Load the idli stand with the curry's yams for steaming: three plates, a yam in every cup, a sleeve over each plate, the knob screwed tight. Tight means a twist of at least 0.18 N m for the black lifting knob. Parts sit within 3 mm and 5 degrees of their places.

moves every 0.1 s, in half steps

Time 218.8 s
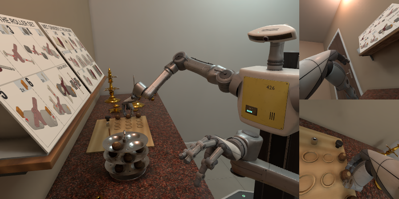C516 R456630614500600500414500551030t514525634i526572636m507570636r489543571e556537619 L523580366423546455528587541104t509510633i525389635m507387636r489456571e641607356

Rm500494500
Rt500502500i500497500m500499500
Rt501507499i499495499m500499499
Rt501512498i499494498m500497498r500500497
Rt501510498
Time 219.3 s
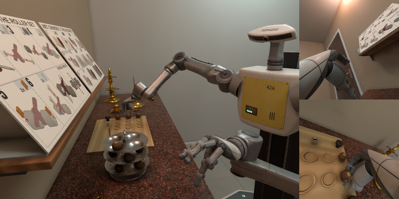C516 R456630614500600500414500551028t514526634i525571636m507568635r489543569e556537619 L522580366423546455528587541104t509510633i525389635m507387636r489456571e641607356

Rt501509499r500500497
Rt500508499r500500497
R502492499t500508498r500500497
R502480499
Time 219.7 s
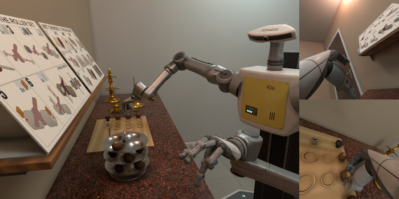C516 R456629614500600500414500551028t514526634i525570635m507568635r489543565e556537619 L522580366423546455528587541104t509510633i525389635m507387636r489456571e641607356

R502460493t501509498r500501497
R506440481500498500500
R509436456500494500500
R514446424500490500500t500509499r500501498
